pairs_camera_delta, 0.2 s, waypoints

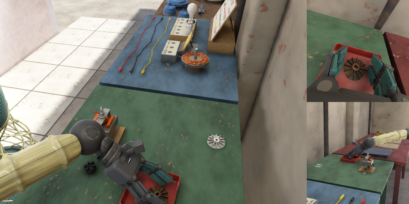R 14 230 631, 76 63 18, -32 59 -74, 63. Camera 1389, 0 -78 -63

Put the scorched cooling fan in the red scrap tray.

position x=+0 y=-5 z=-4 rotation rx=-0.1 ry=-0.4 rz=-0.2 grip=+1
